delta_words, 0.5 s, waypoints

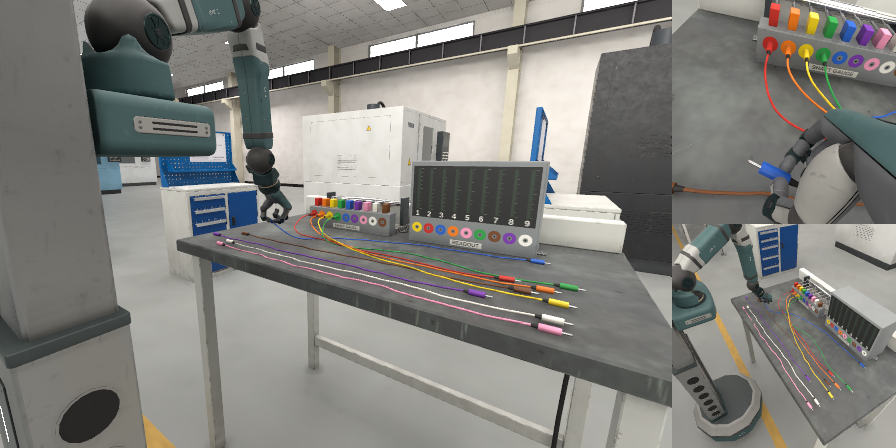R -213 205 1008, -42 89 20, 80 26 53, 1, tips 18 34 106, 19 56 108, 7 45 62. Base. Camera 260, 0 20 98, 100 0 0

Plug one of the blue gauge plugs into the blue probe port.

R right 48 up 7 near 26 tipnear 4 cw 27 tipleft 12 close 1t500503498i501496498m500500500 B500500500
